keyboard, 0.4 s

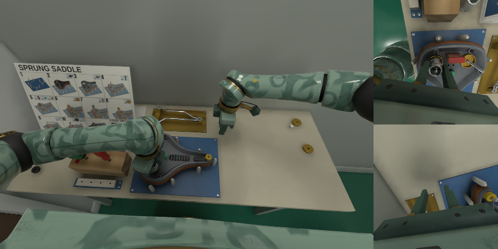R 137 535 348, 0 100 -1, -10 -1 -99, 41. L -115 527 191, -7 100 2, 31 0 95, 31. Base. Camera 616, 0 83 56, 100 0 0

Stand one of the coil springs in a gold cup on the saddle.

L> a3 f3 w1 k1 l4 x8
